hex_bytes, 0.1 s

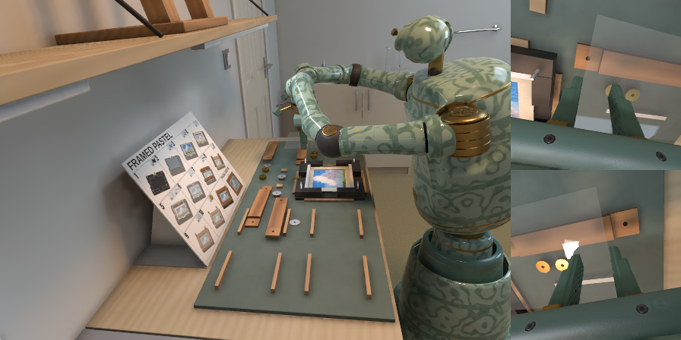R 157 445 1380, -3 99 -11, 18 11 98, 31. L 130 447 1232, 4 100 9, 18 -9 98, 32. Base. Camera 531, -4 40 92, 100 10 0

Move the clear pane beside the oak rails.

8E4800813800800800B988E77FA80C800800800BAE800800800
